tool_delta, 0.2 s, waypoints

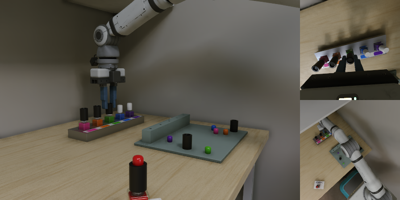R -137 141 850, 1 100 0, 68 0 74, 23. Camera 225, 0 14 99, 100 -1 0

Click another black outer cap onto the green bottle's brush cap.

R498500514500500500477
